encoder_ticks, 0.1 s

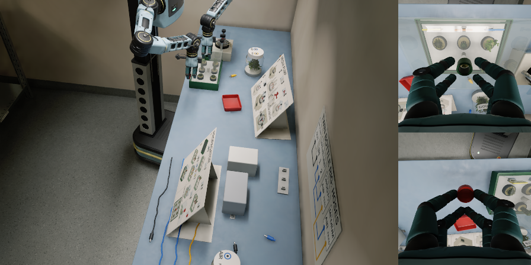R joints 78 73 -103 135 70 -75 -39, 321 -238 180, 0 0 -100, -25 97 1, 24, tips 19 -18 130, 19 22 131, -19 5 130, -19 -6 130. L joints 90 16 -114 116 78 -70 28, 312 7 167, 1 1 -100, -25 97 1, 33, tips 18 25 131, 19 -25 131, -19 -24 131, -19 24 131. Torso joints 878. Base. Camera 990 -1766 1425, -26 65 -71, 92 39 2
2937,2882,871,3587,2841,1192,1600,24,19,-18,130,19,22,131,-19,5,130,-19,-6,130,3068,2230,752,3372,2931,1256,2361,33,18,25,131,19,-25,131,-19,-24,131,-19,24,131,878,0,0,2048

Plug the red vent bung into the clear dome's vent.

2936,2805,885,3585,2845,1169,1670,9,19,-8,127,19,5,125,-19,-8,123,-19,8,123,3109,2305,766,3434,2960,1240,2317,32,18,24,131,19,-24,131,-19,-24,131,-19,24,131,878,0,0,2048
